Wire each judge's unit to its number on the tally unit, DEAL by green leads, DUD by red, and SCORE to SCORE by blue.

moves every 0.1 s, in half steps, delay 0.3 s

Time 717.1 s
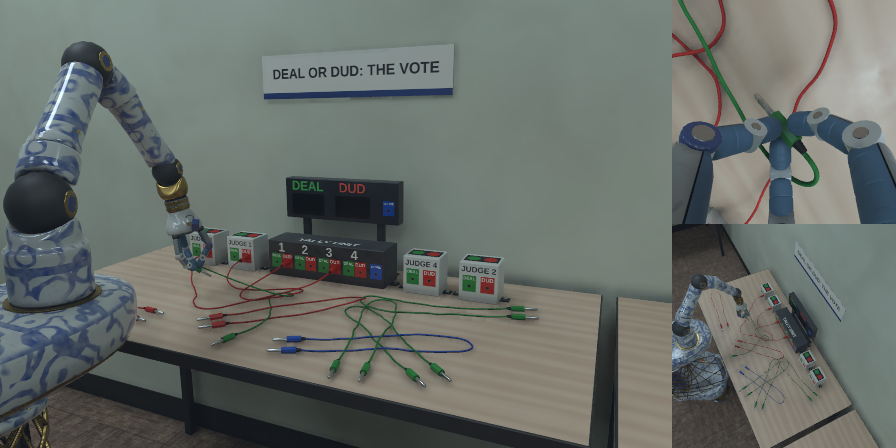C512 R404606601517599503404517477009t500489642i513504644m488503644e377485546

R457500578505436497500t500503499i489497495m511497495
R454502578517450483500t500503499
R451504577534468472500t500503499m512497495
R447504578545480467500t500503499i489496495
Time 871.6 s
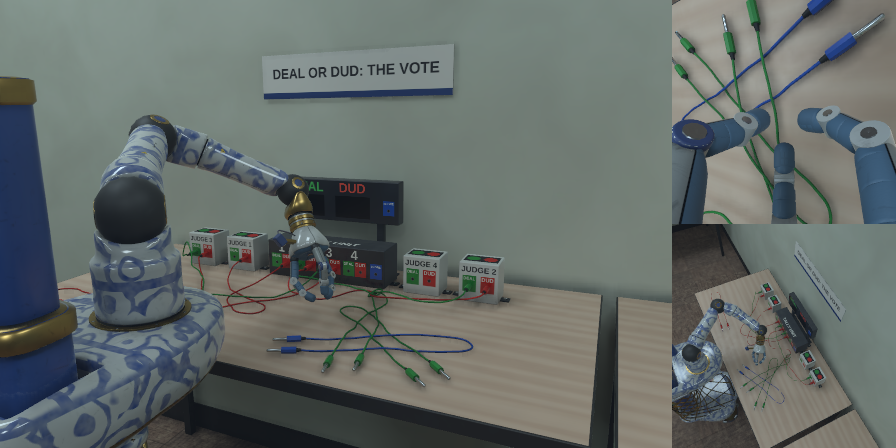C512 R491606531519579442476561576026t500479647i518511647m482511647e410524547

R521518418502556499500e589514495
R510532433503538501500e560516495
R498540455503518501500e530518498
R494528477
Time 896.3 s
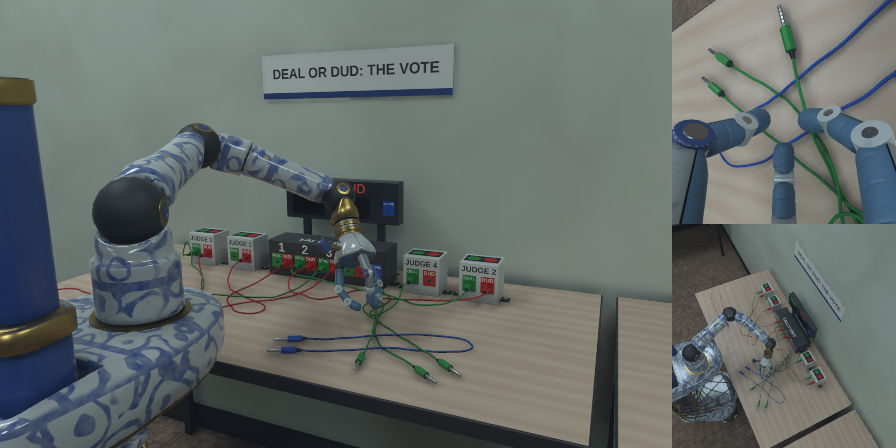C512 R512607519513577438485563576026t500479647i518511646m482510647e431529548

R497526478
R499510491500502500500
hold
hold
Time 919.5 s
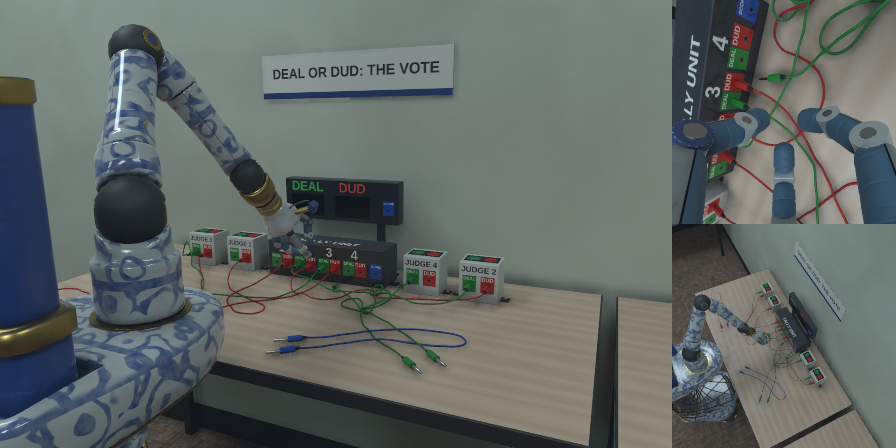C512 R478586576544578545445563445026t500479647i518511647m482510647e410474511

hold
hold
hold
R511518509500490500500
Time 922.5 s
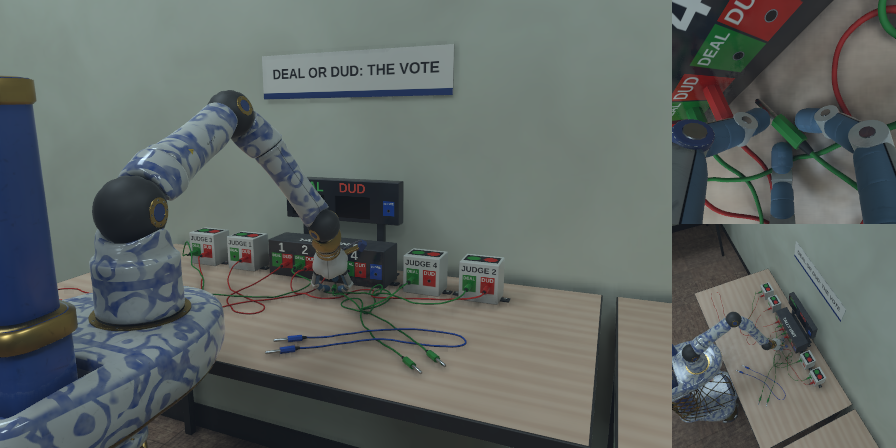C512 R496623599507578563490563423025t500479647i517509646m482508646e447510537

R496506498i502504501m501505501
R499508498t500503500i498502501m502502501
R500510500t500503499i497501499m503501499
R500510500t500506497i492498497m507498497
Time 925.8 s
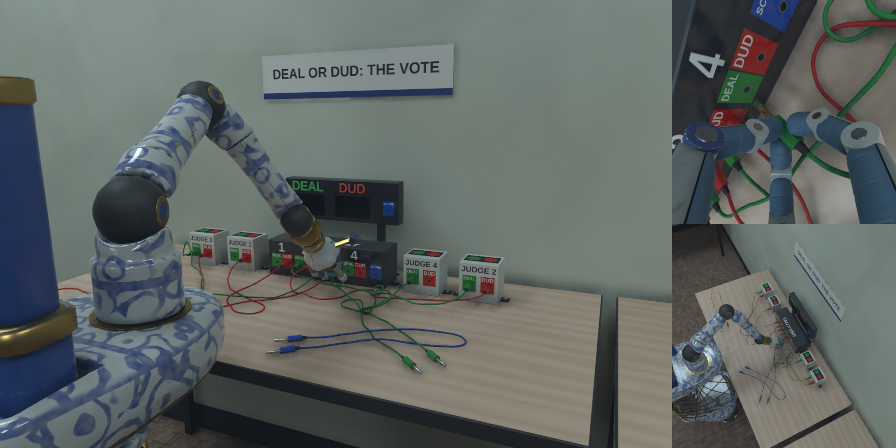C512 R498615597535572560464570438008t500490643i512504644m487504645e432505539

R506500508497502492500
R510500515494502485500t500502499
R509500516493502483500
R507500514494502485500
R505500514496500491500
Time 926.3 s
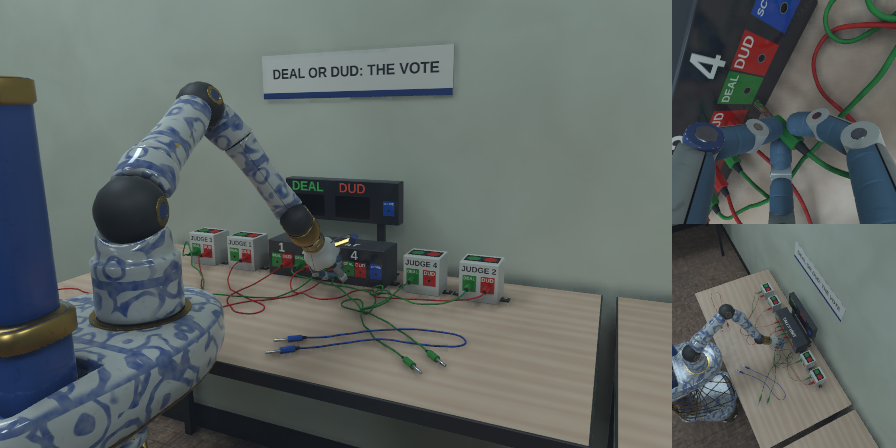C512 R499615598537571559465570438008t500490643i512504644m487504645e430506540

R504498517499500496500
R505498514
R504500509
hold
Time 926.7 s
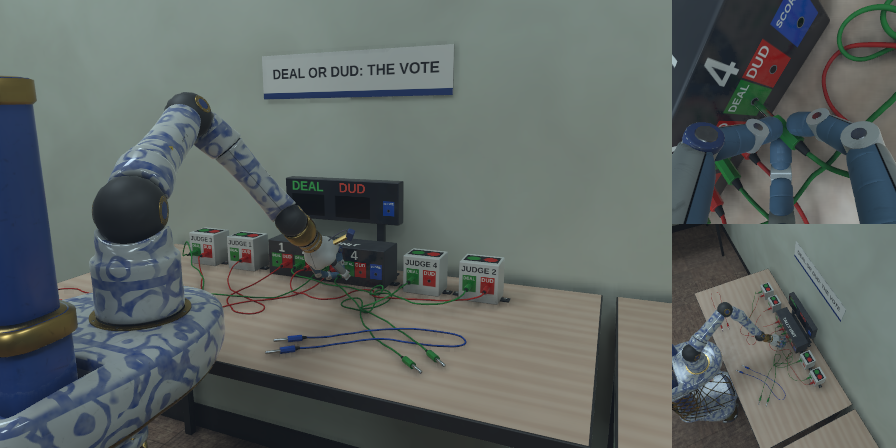C512 R501615601545570556472570435008t500490643i512504644m487504645e424511543

Ri489498494
Rm512497494
hold
hold
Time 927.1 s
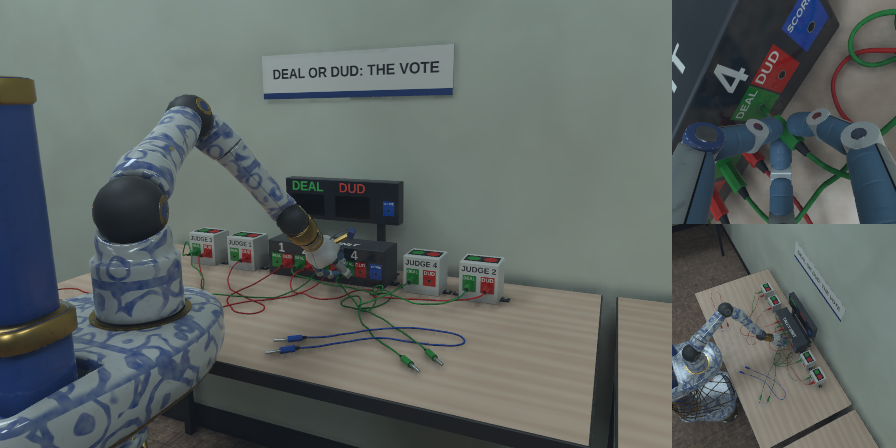C512 R501615603545569556472571435008t500490643i512505644m487504645e424511543

R503500501506500513500t500504498i486496493m514495492
R507500503512500528500t500507496i482494490m518493489
R508500502517500535500t500508496i482493489m519493488
R507498503515500529500t500507497m519492489
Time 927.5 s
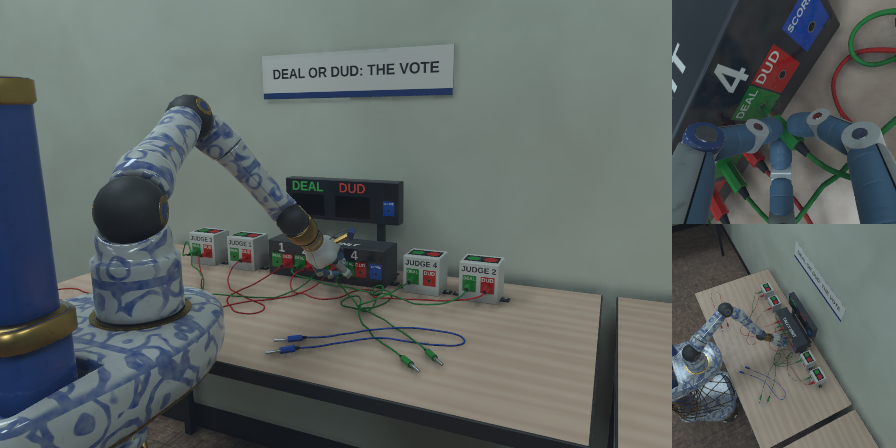C512 R501615603543570557470571436008t500490643i512505644m487504645e427510542

R503498505505498507500
R500500507490498482500i481492489
R498502511484500470500
R498500511485500471500m519491488
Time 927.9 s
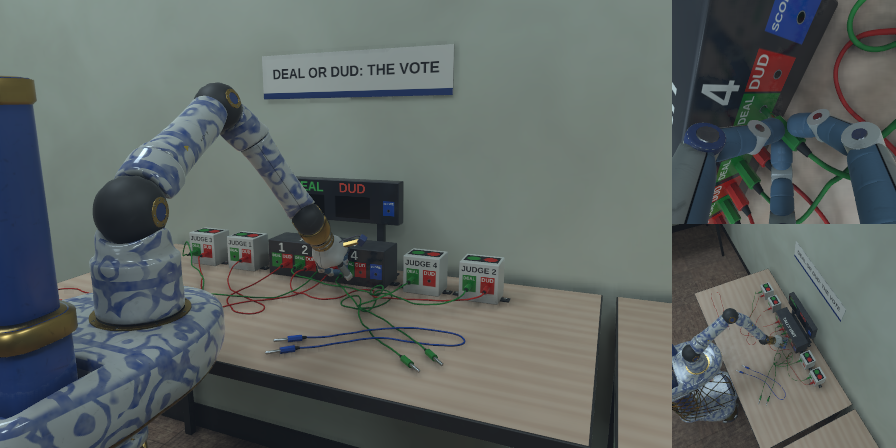C512 R502615603532571563458570442007t500492642i511505644m488505644e441506537

R501500509497500492500t500503498i482495490m519491488
R506500508509500516500
R509500506510500518500i482495489m518493489e558482479
Rt500502499
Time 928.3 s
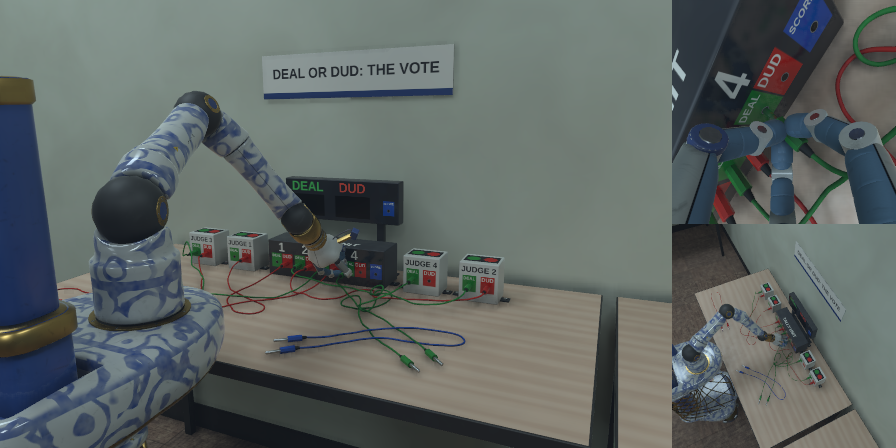C512 R502615604542570557469571436003t500494641i510503643m488503644e430510542

Rt500504498i482497490m518494490
hold
hold
Rt500503498i487496492m514496492
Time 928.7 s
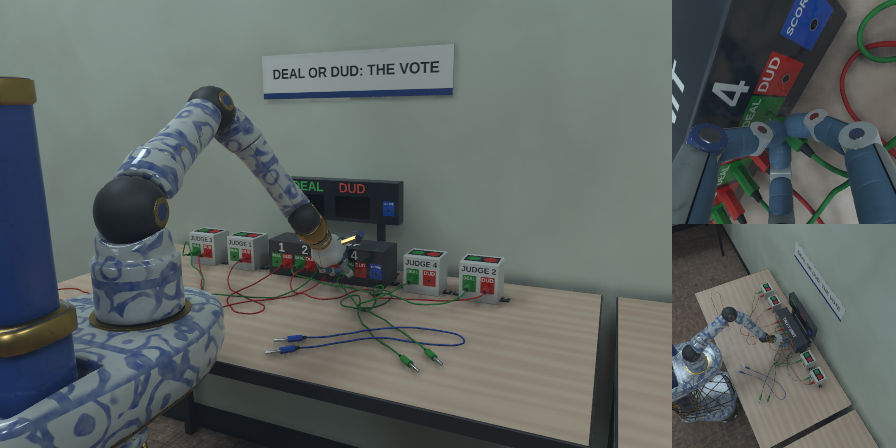C512 R503615605537571560463571439003t500494641i510503643m488503644e437507539

Rt500501500i495499498m505498498
R500500500t500499500i501500500m499500500
Rt500498500i501501500m499501500
Rt500498500i501501500m498501500
Rt500497500i502501500m498502500
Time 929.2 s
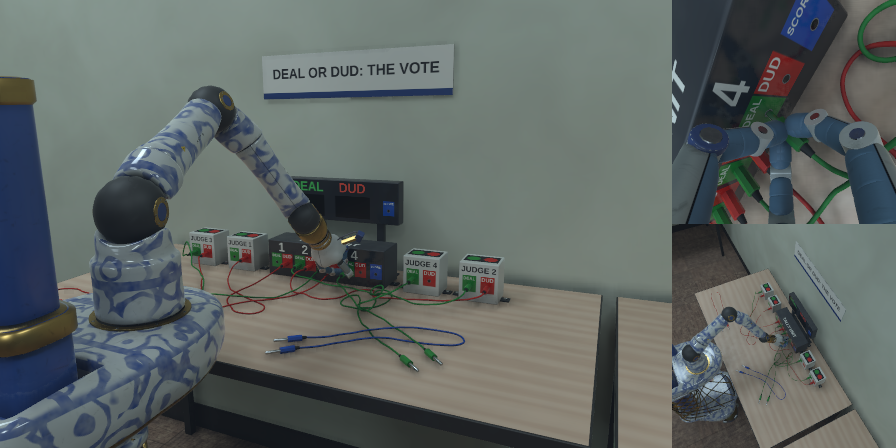C512 R503615605536571560463571439004t500494641i511503644m488503644e437507539

Ri502502500m498502500
Rt500498500m498502500
Rm499501500
R499500498
R498502497502500499500
R493506490513498494500
R490508485524496489500
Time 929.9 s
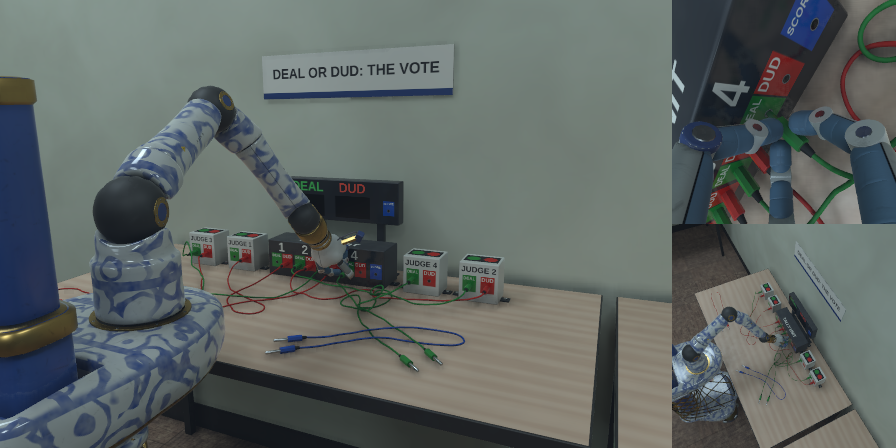C512 R503615605537571560463571439012t500490641i514505644m485505644e437507539

R489508481530494484500
R490508478531494481500i499500500
R490508478531494481500
R490508478534494482500t500491505i501504503m499504503
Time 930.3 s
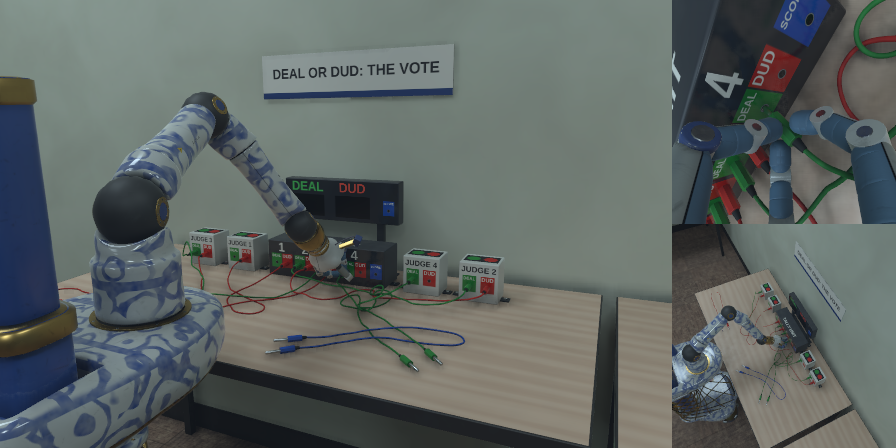C512 R502616603538564567467577445012t500490641i515505644m485505644e432511542

R492508481534496482500t500496503i497501500m504501500
R494506485530496484500t500498502i495500499m506500499
R496504491519496489500t500505499i493497497m508497497
Rt500497502i503502502m497502502
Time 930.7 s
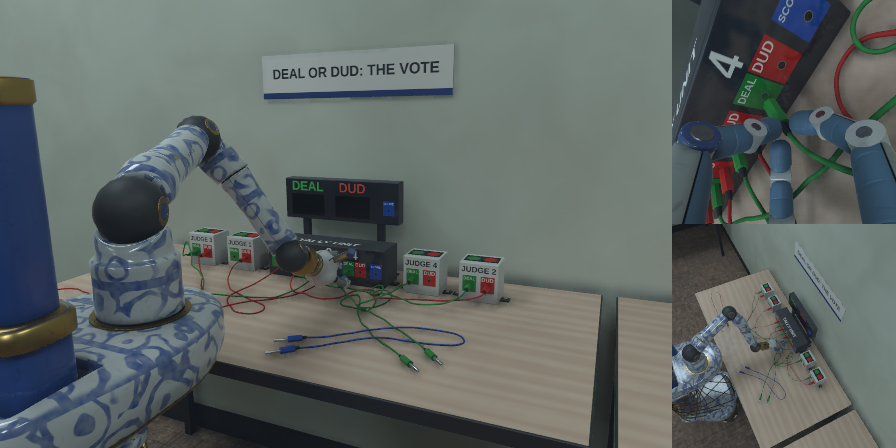C512 R499617598542538582482592466016t500486644i515507645m484507645e427528548

Ri506503503
Rt500499502i503502503m497501503
Rt500504500i498499501m502499501
Rt500505500i496498500m504498500
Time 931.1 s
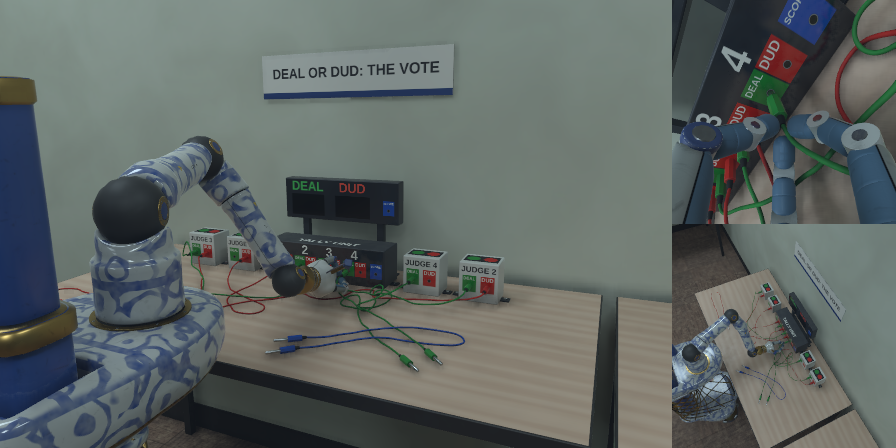C512 R499617597543526586488596476012t500485646i512507645m489507645e428533549

Rt500505500i495497500m505498500
Rt500503499i495497498m505498498
Rt500515492i481489488m518489488
R501500502t500503499i495497498m504497498
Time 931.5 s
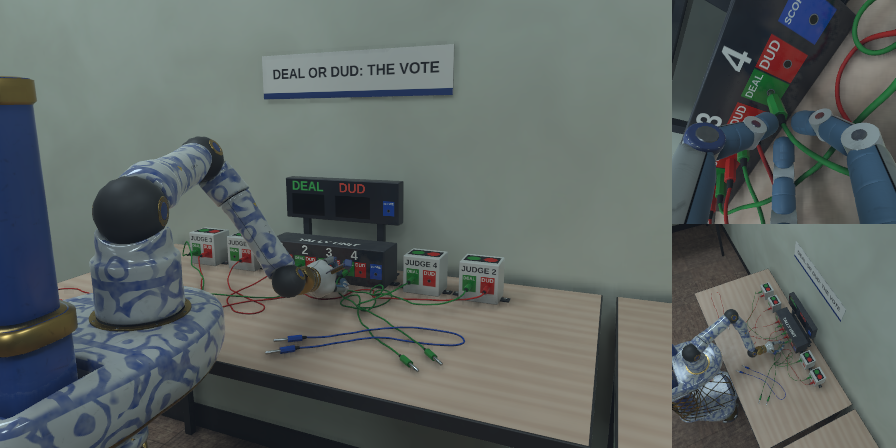C512 R499617597543526587488597477011t500487647i512507647m489506647e428533549

R505498511t500505498i492496496m506497497
R509496520t500503499i494498497m504498498
R511496526i494497497
R513496530
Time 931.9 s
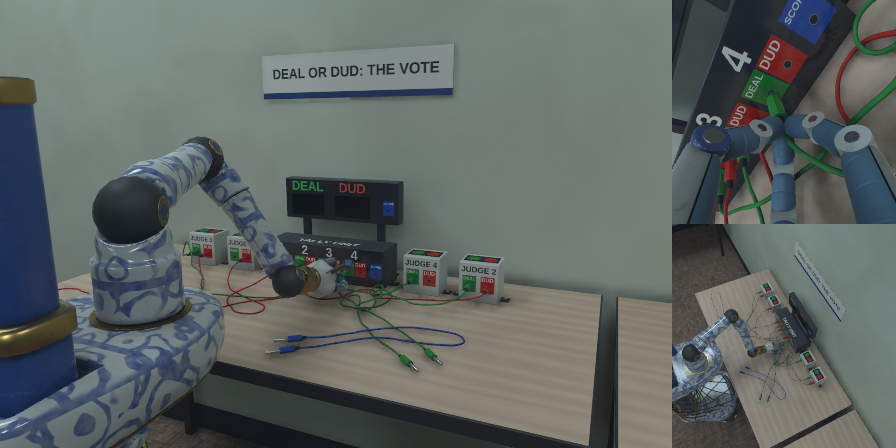C512 R499617597543526587488596477002t500491645i509504646m493504645e428533549

R514496531
R514498531
R509498523
Rt500503499m505496498
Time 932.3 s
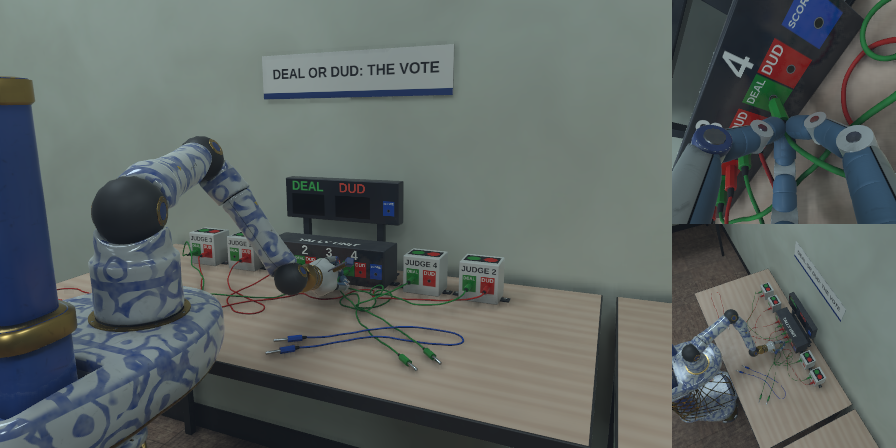C512 R501617601543526586488596476002t500492645i509505645m493505644e428533549

Ri492495497m506495498
Rt500504498i491494496m507494497
R507500517t500505498i490494495m508494496
R502500511t500506497i489493494m509493495
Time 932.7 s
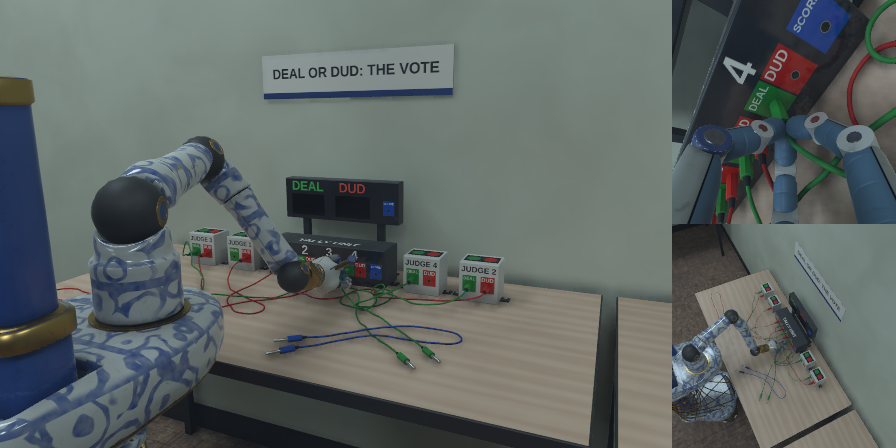C512 R501617602543527586488596476002t500493644i509506645m493506644e428533549

R498500501
R497500499t500501499i494496497m504496498
R498500497t500493501i502501500m495501501
R497500495t500487501i508505501m489505502
R494496492t500487502i510506502m488506503
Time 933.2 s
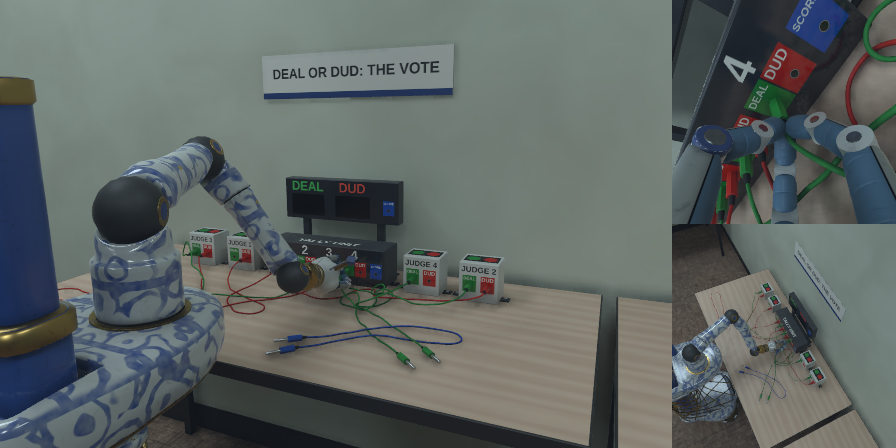C512 R501617601543526586488596477002t500492645i509505645m493505644e428533549

R488478479t500492501i509505501m490505502e495474496
R485458467498504501500i504502501m493504502e487450492
R484450463490526507500m498501500
R483452461479548515500m501500500
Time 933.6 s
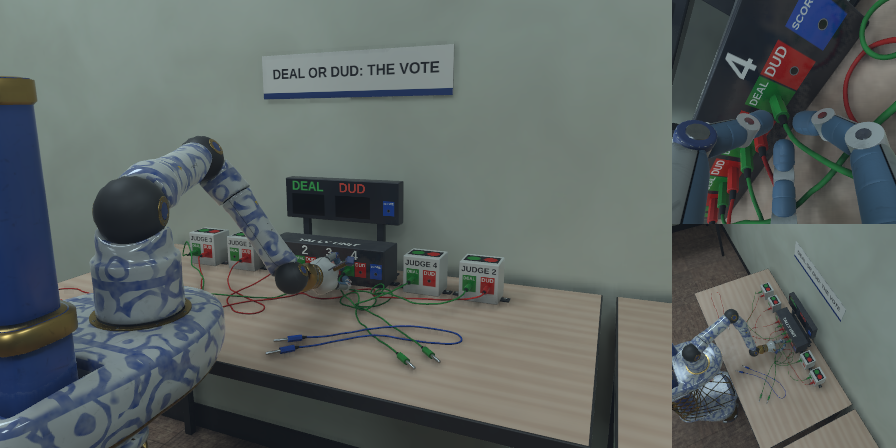C512 R499615598543526587488597477024t500479646i517510647m483510646e427531549

R485464457473562521500
R490476454470570528500e404422459
R493488454470572538500e404458466
R492492457474570547500e426484478
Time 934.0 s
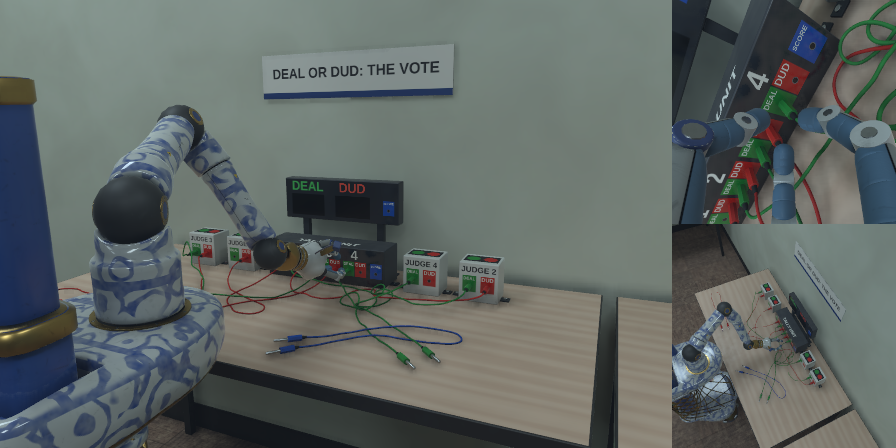C512 R497606589563541566472591471027t500479646i519511647m481511647e415511543

R496494459475558559500
R500496458478548566500
R505496458485550563500
R504496461492558552500
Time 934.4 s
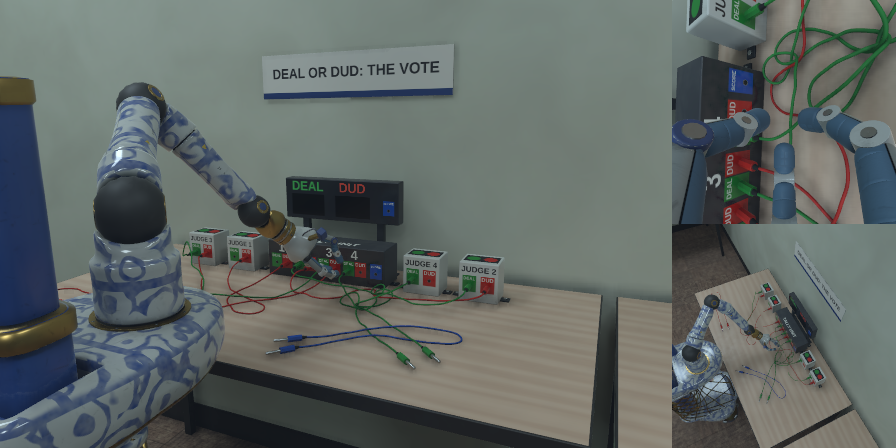C512 R495605578565573523431569477027t500479646i518511647m482511647e404502537

R502496460497570534500e521524517
R502500460500580517500e494544526
R498502462499586503500e484556530
R501502463498588497500e487560531
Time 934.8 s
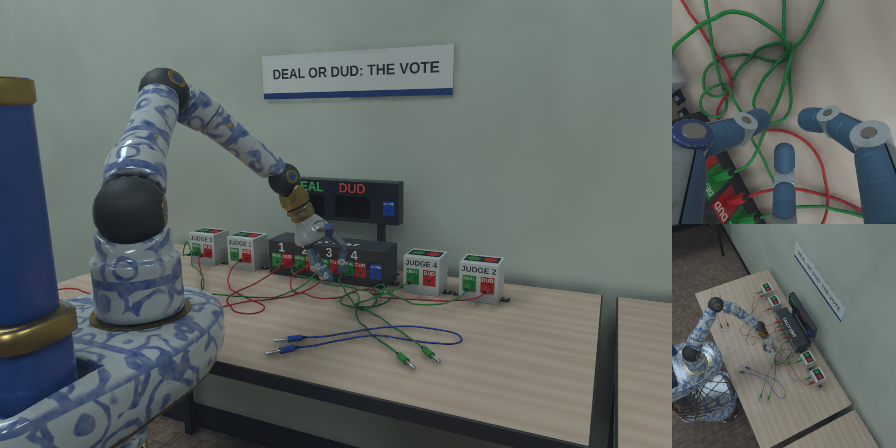C512 R495605569537593497408537510027t500479646i518511647m482511647e415500537

R501500463497586495500e498558528
R502502460494586495500e513556525
R502502460491586494500e528554522
R503502462489586495500e540552519
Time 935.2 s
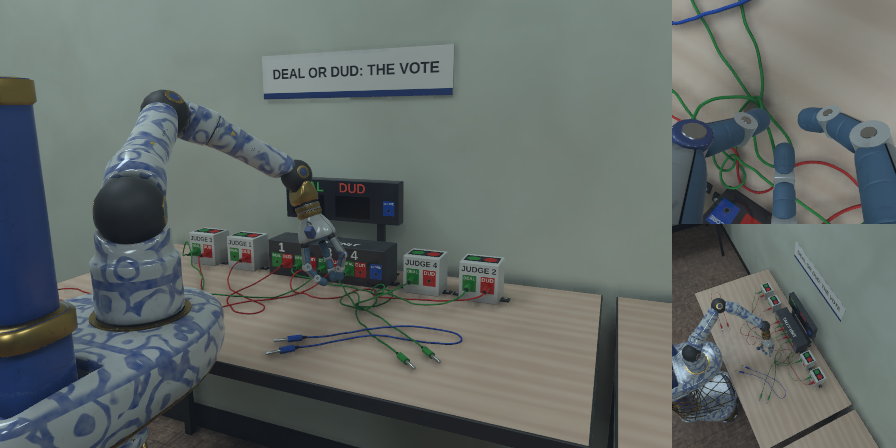C512 R495605560528593475432537563027t500479646i518511647m482511647e412512543

R503502459489586498500e555544513
R504502456490586500500e564538509
R504502456488584501500
R504504456488584504500
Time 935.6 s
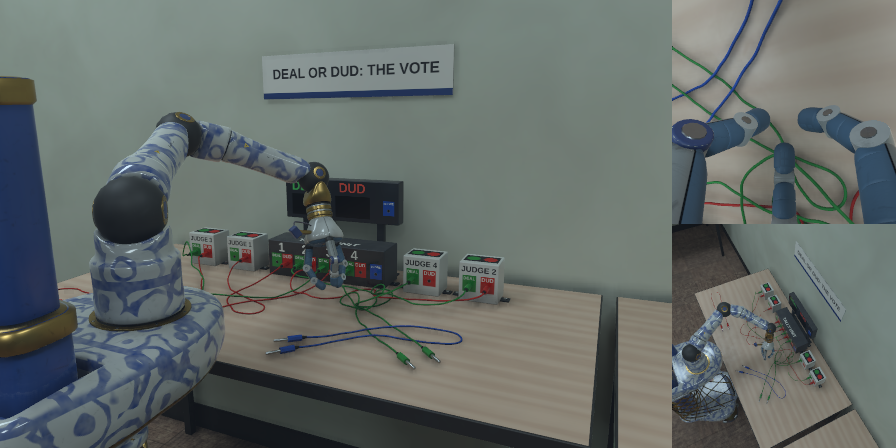C512 R495606551508589456485545588027t500479646i518511647m482511647e420522547

R504504453489584505500
R505502451490584507500e577518486
R503502447491584508500e575516482
R501506446491582508500e570508478
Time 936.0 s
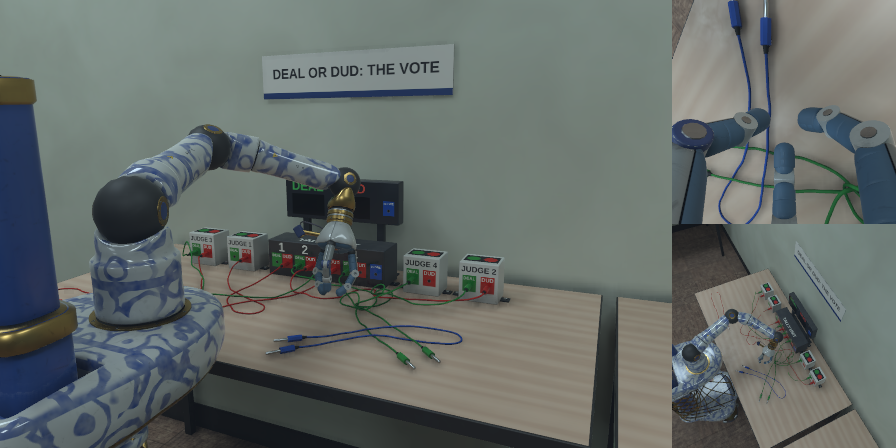C512 R495606541476585453538553576027t500479646i518511647m482511647e436528546

R497512446494580509500e570488471
R490520451497572509500e562484470
R481532465497548507500
R475538481498524504500
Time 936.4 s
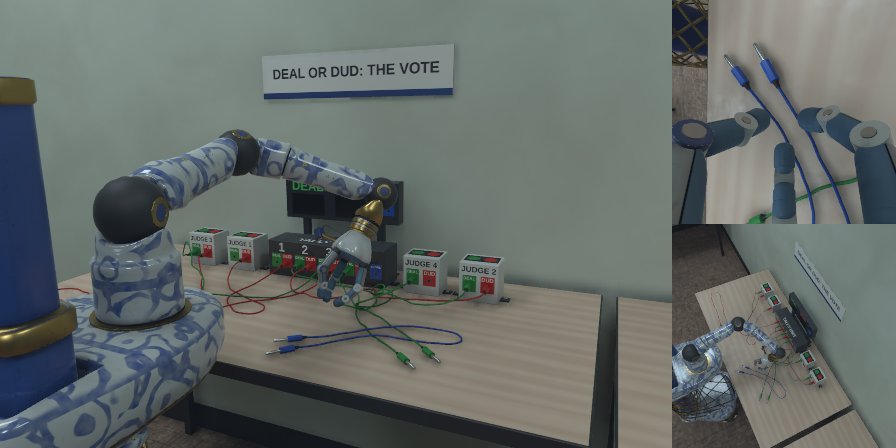C512 R494608530447580472571560537027t500479646i518511647m482511647e452529542

R483526492498510501500
hold
hold
hold
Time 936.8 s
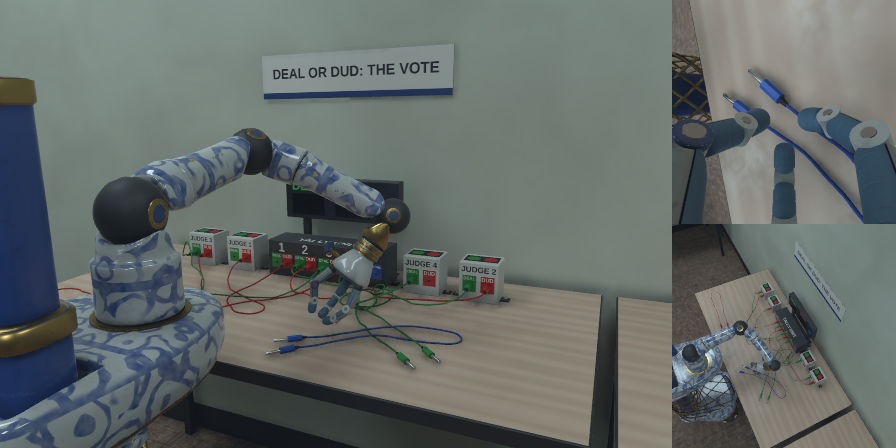C512 R490614525439577485575563518027t500479646i518511647m482511647e456529540

R474514494502498499500
R449530486
R444534485
R454532486e473510514
R469528490501500502500e482512510
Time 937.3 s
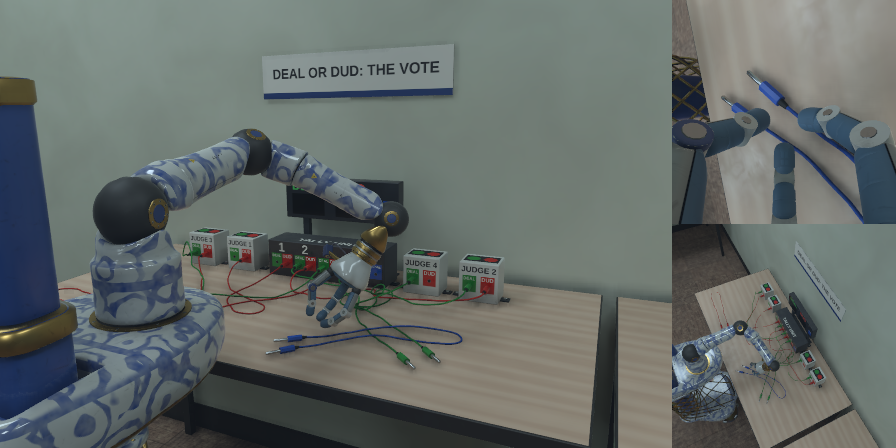C512 R486616524439578485576563518027t500479646i518511647m482511647e452529541

R482520495e492512506
R492512498e497506502
R496512501t500502500i498501501m501501501
Rt500502499i498502500m501502500
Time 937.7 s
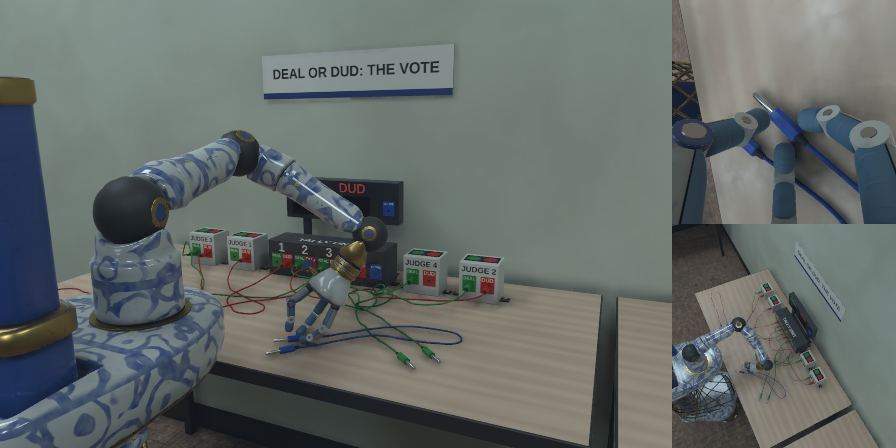C512 R477623522439578486576563519024t500479646i518509646m483509646e448531543

Rt500505498i494500499m505500499
Rt500508497i490498497m509498497
R500506500t500508497i490498496m510498496
hold
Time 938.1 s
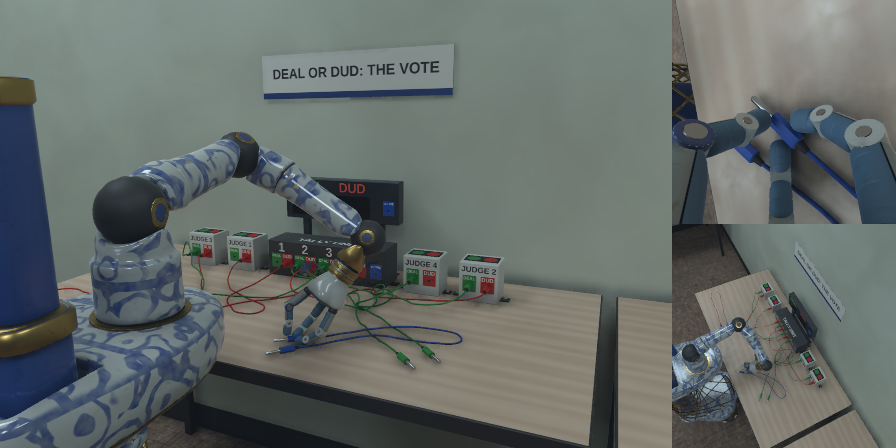C512 R477624522439578486575563519018t500481646i515505645m485505644e448531543

Rm509499497
R500504500t500505498
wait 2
Ri491500497
R500500500
R500490500
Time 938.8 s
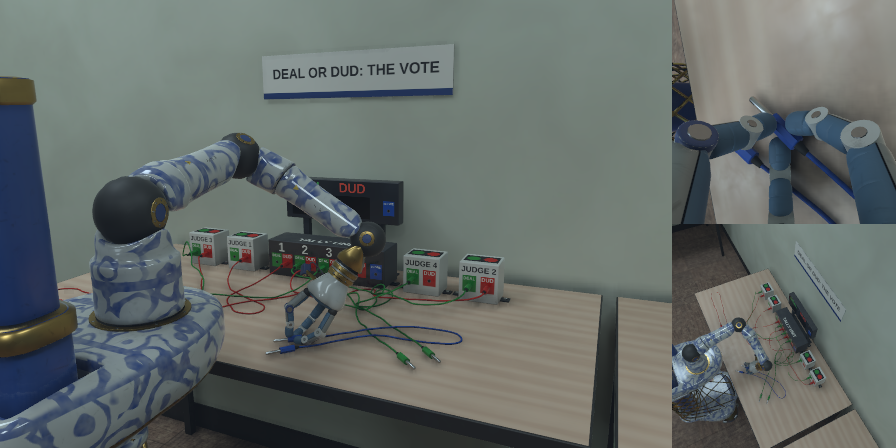C512 R477624522439578486575563519012t500484645i512503644m488503644e448531543

R500476500i491499496
R500460500i490498495m510498495
R500462500t500501500
R500480500
Rt500500501
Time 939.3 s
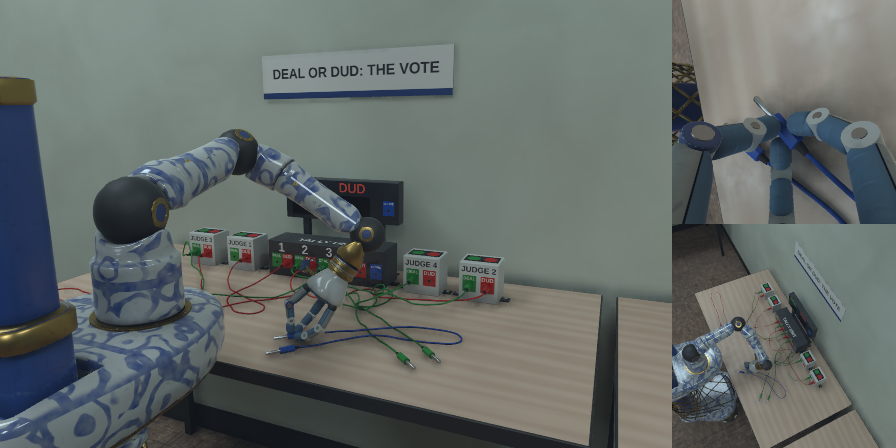C512 R477619522439578486576563519010t500488643i512504644m487504644e447527543

hold
Rm511499495
R500488500500496500500t500501499i489498494m512498494e492500503
R501466502500488500500i488498494
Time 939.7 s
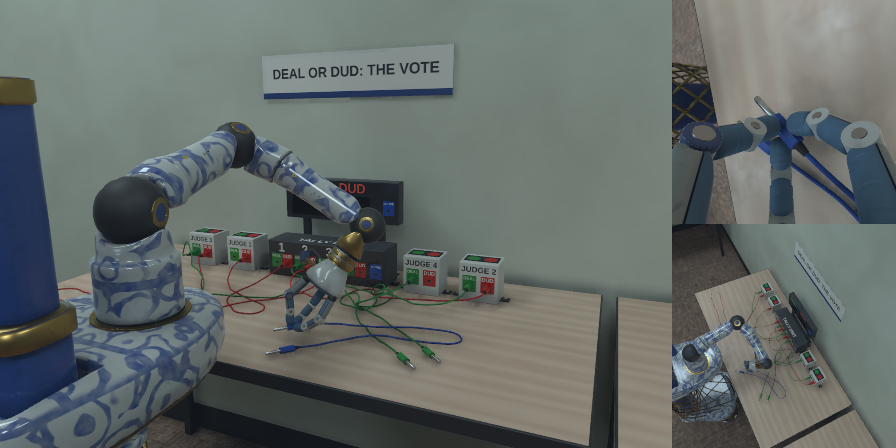C512 R477617522439578486575563519010t500488644i512504644m487504644e447526543

R506456508500468500500
R510464518500440500500
R514476524498420501500e447502515
R517484527498410501500m513498494e436508517
